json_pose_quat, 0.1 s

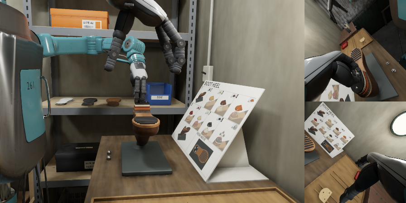R 387 -310 318, 0 0 -100, 100 0 0, 96, tips 15 -12 123, 21 106 124, 4 106 125. L 452 103 200, 0 1 -100, -13 99 1, 8, tips 13 -34 124, 24 -57 125, 6 -57 125. Base. Camera 308 -702 314, 24 96 -15, 97 -24 2
{"right": {"position": [0.387, -0.310, 0.318], "rotation": [0.000, -0.707, -0.707, 0.000], "gripper": 0.096, "thumb": [0.015, -0.012, 0.123], "index": [0.021, 0.106, 0.124], "middle": [0.004, 0.106, 0.125]}, "left": {"position": [0.452, 0.103, 0.200], "rotation": [0.000, 0.067, -0.998, -0.005], "gripper": 0.008, "thumb": [0.013, -0.034, 0.124], "index": [0.024, -0.057, 0.125], "middle": [0.006, -0.057, 0.125]}, "base": [0.000, 0.000, 0.000]}

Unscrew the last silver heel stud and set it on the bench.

{"right": {"position": [0.388, -0.310, 0.318]}, "left": {"position": [0.452, 0.102, 0.199], "rotation": [-0.002, 0.250, -0.968, -0.002], "gripper": 0.000, "thumb": [0.017, -0.042, 0.121], "index": [0.023, -0.054, 0.123], "middle": [0.006, -0.053, 0.123]}}
